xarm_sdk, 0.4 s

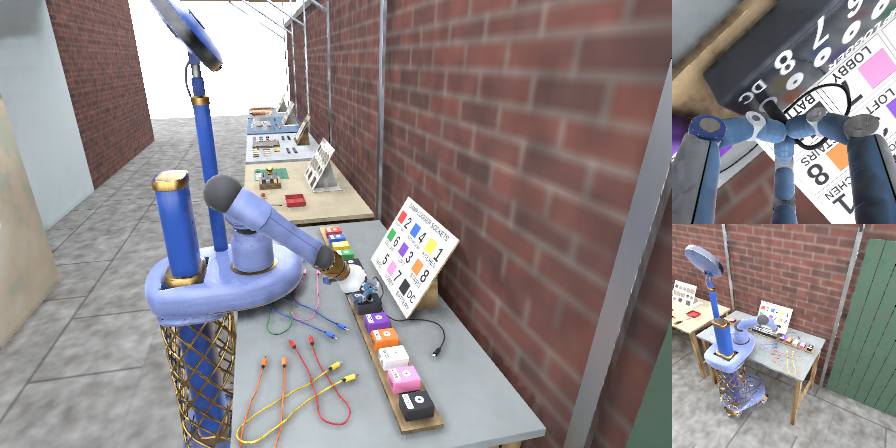R 421 -192 921, 65 26 -71, 62 36 70, 1, tips 0 -7 131, 10 5 133, -7 4 134. Base. Camera 112 -1262 1618, 17 91 -38, 98 -19 -2
arm.set_servo_cartesian([421.4, -191.9, 921.2, 135.5, 4.0, 116.2])
arm.set_gripper_position(5)
arm.move_thumb(0.0, -6.7, 130.7)
arm.move_index(9.6, 4.9, 133.3)
arm.move_middle(-6.5, 4.0, 133.5)
base.move(0.0, 0.0, 0.0)

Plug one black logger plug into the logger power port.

arm.set_servo_cartesian([421.3, -192.0, 922.2, 135.8, 3.9, 116.2])
arm.set_gripper_position(0)
arm.move_thumb(0.0, -5.6, 128.1)
arm.move_index(0.6, 0.4, 125.1)
arm.move_middle(2.6, -1.0, 124.8)
base.move(0.1, 0.0, 0.0)
